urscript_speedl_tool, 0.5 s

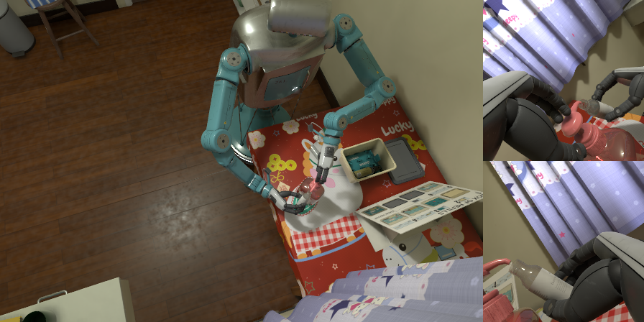R 287 1236 324, 100 5 1, 3 -32 -95, 25, tips 15 25 124, 21 65 126, 3 66 125. L 341 1150 412, -6 94 -34, 15 34 93, 41, tips 15 -19 124, 21 -75 125, 5 -75 125. Base. Camera 2061, 3 93 38, 100 -3 0

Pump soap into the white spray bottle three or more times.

speedl(in_tool([0.000, 0.000, 0.000, 0.00, 0.00, 0.00]), a=5) # right
rq_move(228) # right
set_thumb([0.000, 0.000, 0.000]) # right
set_index([0.000, 0.000, 0.000]) # right
set_middle([0.000, 0.000, 0.000]) # right
speedl(in_tool([0.000, 0.000, 0.000, 0.00, 0.00, 0.00]), a=5) # left
rq_move(147) # left
set_thumb([0.000, 0.000, 0.000]) # left
set_index([0.000, 0.000, 0.000]) # left
set_middle([0.000, 0.000, 0.000]) # left
set_base([0.000, 0.000, 0.000])
